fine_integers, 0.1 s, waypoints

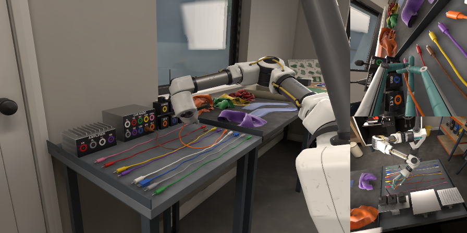R 744 -349 40, 43 -78 -46, -15 44 -88, 29, tips 0 7 196, -29 -16 184, 22 -3 191. Base. Camera 88 523 357, 64 -72 -26, -75 -66 0
74410,-34911,3967,-5094,23980,-14246,2873,0,706,19585,-2935,-1592,18413,2163,-304,19099,0,0,0

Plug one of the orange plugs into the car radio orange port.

73747,-38538,3598,-1070,26079,-14668,1369,0,942,19458,-1386,-785,19329,1463,-894,19233,8,26,0
